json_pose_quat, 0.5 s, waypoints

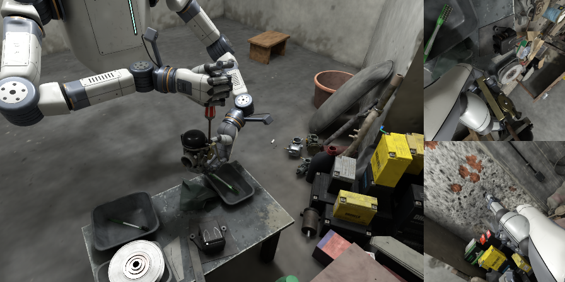R 439 152 621, 18 98 -5, 98 -18 2, 0, tips 67 94 80, 22 42 70, 5 41 71, -11 37 69, -29 45 73. L 435 65 402, 22 -95 24, -25 18 95, 50, tips 12 -13 124, 23 -70 125, 6 -87 125, -17 -85 121, -26 -74 109. Camera 901 -217 916, -64 42 -64, 56 83 -2
{"right": {"position": [0.439, 0.152, 0.621], "rotation": [0.436, -0.552, -0.469, -0.533], "gripper": 0.000, "thumb": [0.067, 0.094, 0.080], "index": [0.022, 0.042, 0.070], "middle": [0.005, 0.041, 0.071], "ring": [-0.011, 0.037, 0.069], "little": [-0.029, 0.045, 0.073]}, "left": {"position": [0.435, 0.065, 0.402], "rotation": [0.768, 0.618, 0.006, 0.168], "gripper": 0.050, "thumb": [0.012, -0.013, 0.124], "index": [0.023, -0.070, 0.125], "middle": [0.006, -0.087, 0.125], "ring": [-0.017, -0.085, 0.121], "little": [-0.026, -0.074, 0.109]}}

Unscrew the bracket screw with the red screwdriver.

{"right": {"position": [0.392, 0.141, 0.619], "rotation": [0.583, -0.384, -0.619, -0.361], "thumb": [0.064, 0.096, 0.080], "index": [0.022, 0.043, 0.067], "middle": [0.005, 0.042, 0.067], "ring": [-0.011, 0.038, 0.066], "little": [-0.029, 0.044, 0.073]}, "left": {"position": [0.430, 0.063, 0.405], "rotation": [0.786, 0.610, -0.092, 0.048], "gripper": 0.036, "thumb": [0.016, -0.040, 0.120], "index": [0.020, -0.055, 0.121], "middle": [0.005, -0.070, 0.122], "ring": [-0.009, -0.077, 0.120], "little": [-0.034, -0.072, 0.109]}}
